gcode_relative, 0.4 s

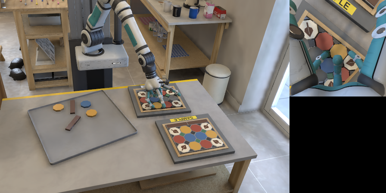R 570 295 51, 35 24 -91, -26 -90 -34, 105, tips 0 -119 127, 111 -36 130, 27 32 148, 12 -17 93, -38 -10 147. Base. Camera 1738 -170 969, -78 25 -58, 27 96 6

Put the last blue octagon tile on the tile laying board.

G91 G1 X0.0 Y0.2 Z3.4 A0.0 B0.0 C0.0 S103.7
M100 (middle) -1.2 -0.2 -0.6
